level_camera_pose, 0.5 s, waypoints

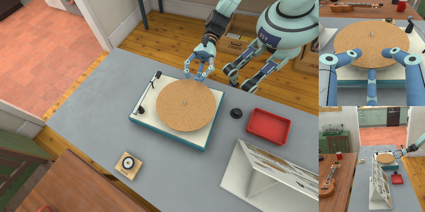R 74 502 388, -42 34 -84, -70 47 54, 45, tips 0 -30 146, 26 15 146, -28 16 147. Base. Camera 625, -13 87 47, 99 15 0
R519625347458534416430547554045t500500500i500500500m500500500 B500500500

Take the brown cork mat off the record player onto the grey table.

R518620346457527414428548550037m503498499
